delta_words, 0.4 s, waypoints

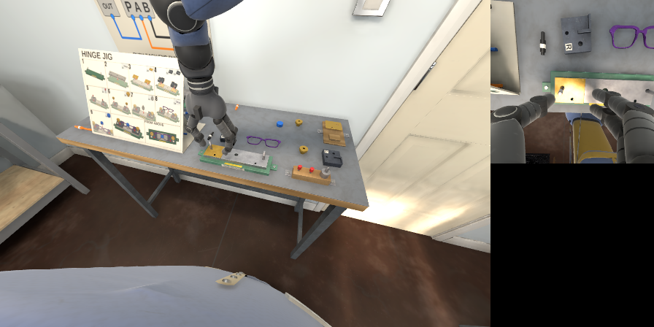R -104 358 404, 2 100 0, 96 -2 -28, 64, tips 0 -42 176, 15 45 179, -15 44 179. Base. Camera 426, 0 75 66, 100 0 0

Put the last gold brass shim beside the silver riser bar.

R right 52 up 42 away 19 cw 20 close 3t500500500i500496499m500497500 B500500500
